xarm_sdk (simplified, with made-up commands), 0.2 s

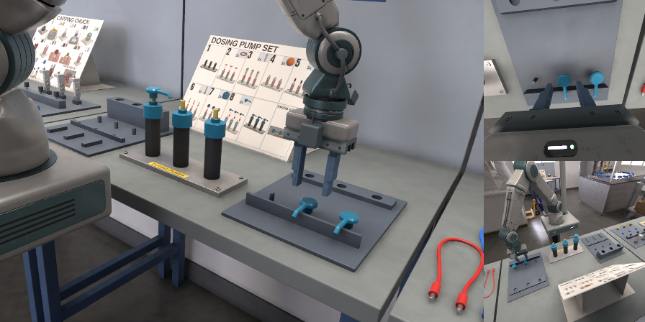R 397 -372 68, 0 0 -100, -2 -100 0, 46. Base. Camera -199 -610 339, 78 51 -36, 57 -82 8
arm.set_servo_cartesian([397.2, -372.0, 67.9, 179.9, 0.0, -0.9])
arm.set_gripper_position(358)
base.move(0.0, 0.0, 0.0)

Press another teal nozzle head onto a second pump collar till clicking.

arm.set_servo_cartesian([397.9, -371.3, 54.3, 179.9, 0.0, -0.9])
